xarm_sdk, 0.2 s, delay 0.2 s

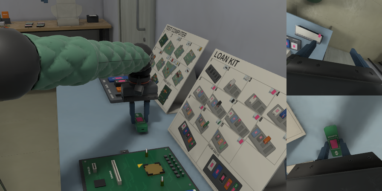R 682 -408 33, 0 0 -100, -98 20 0, 33. L 532 518 358, 0 0 -100, 0 100 0, 110. Camera 323 -1234 466, 38 85 -36, 91 -41 0
right.set_servo_cartesian([681.8, -408.4, 33.0, -180.0, -0.1, -101.5])
right.set_gripper_position(256)
left.set_servo_cartesian([532.3, 517.7, 358.1, -180.0, -0.1, -180.0])
left.set_gripper_position(850)

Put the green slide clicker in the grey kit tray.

right.set_servo_cartesian([686.6, -389.2, 74.2, -180.0, -0.1, -81.2])
right.set_gripper_position(196)
left.set_servo_cartesian([531.5, 518.0, 358.4, -179.9, -0.1, -180.0])
